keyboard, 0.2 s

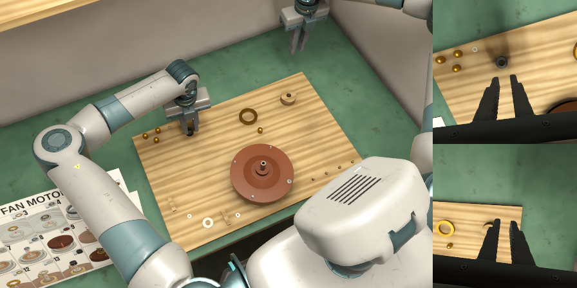R 227 951 822, 0 100 0, 95 0 33, 19. L -107 1037 586, 0 100 0, 96 0 28, 21. Base. Camera 1128, -2 89 45, 100 3 0

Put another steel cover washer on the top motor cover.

L> a33 f14 w19 q5
